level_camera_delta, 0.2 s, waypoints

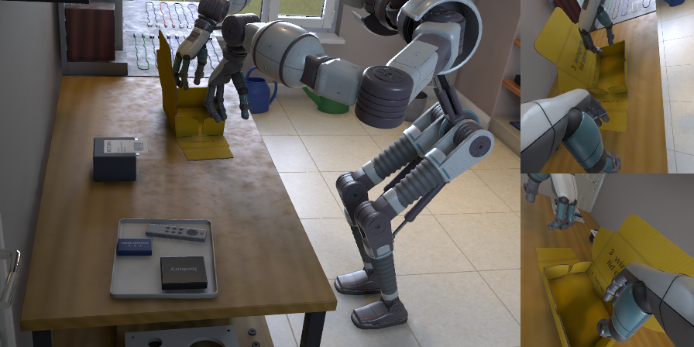R -156 755 1968, 0 100 1, -63 0 -78, 39, tips 21 28 153, 30 88 155, 6 87 155. L -11 727 1673, 28 92 -27, 72 -38 -58, 70, tips 21 -13 153, 30 -103 155, 5 -104 155. Base. Camera 1633, 4 48 88, 100 -9 0

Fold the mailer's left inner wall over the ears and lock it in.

R510530490500518500504t500499500i500502500m500501500 L490510410490532488507t500504500i500495500m500497500 B500500500
